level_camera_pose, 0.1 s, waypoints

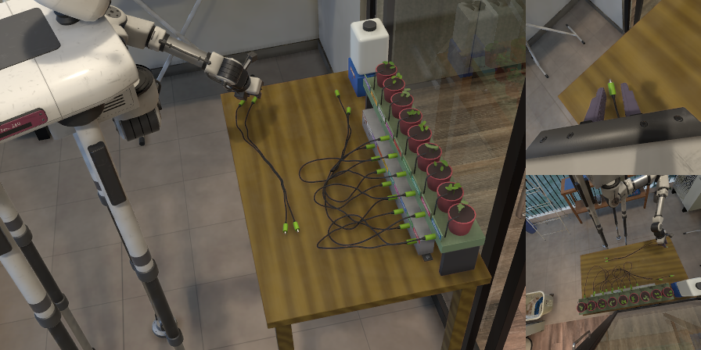R -157 1289 1610, 21 82 53, 93 -1 -36, 28. Base. Camera 1335, -7 72 69, 100 10 0
R461822652521582553593499464028 B500500500

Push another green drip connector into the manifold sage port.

R460827654521582553593500463028 B501500500
